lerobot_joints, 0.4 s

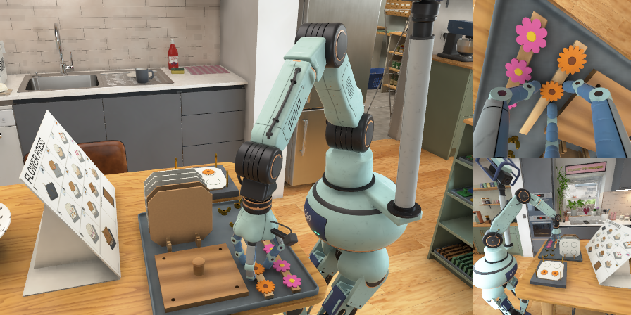R joints -40 30 94 -6 51 43, 399 336 973, -1 -1 -100, 100 -1 -1, 42, tips 0 -30 147, 25 14 147, -25 14 147. Torso joints 287. Base. Camera 654 996 1545, -28 -87 -40, -96 29 2
{"j1.pos": -39.6, "j2.pos": 30.3, "j3.pos": 93.6, "j4.pos": -5.9, "j5.pos": 51.4, "j6.pos": 43.5, "grip.pos": 29, "thumb_x.pos": 0.0, "thumb_y.pos": -29.6, "thumb_z.pos": 146.5, "index_x.pos": 24.6, "index_y.pos": 14.1, "index_z.pos": 146.8, "middle_x.pos": -24.5, "middle_y.pos": 14.4, "middle_z.pos": 146.5, "t1.pos": 287.1, "forward.pos": 0.0, "left.pos": 0.0, "turn_left.pos": 0.0}

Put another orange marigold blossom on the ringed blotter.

{"j1.pos": -39.6, "j2.pos": 30.7, "j3.pos": 93.0, "j4.pos": -5.9, "j5.pos": 51.6, "j6.pos": 43.4, "grip.pos": 14, "thumb_x.pos": 0.0, "thumb_y.pos": -22.1, "thumb_z.pos": 146.4, "index_x.pos": 18.5, "index_y.pos": 10.1, "index_z.pos": 146.6, "middle_x.pos": -18.5, "middle_y.pos": 10.8, "middle_z.pos": 146.6, "t1.pos": 287.1, "forward.pos": -0.2, "left.pos": -0.1, "turn_left.pos": 0.0}
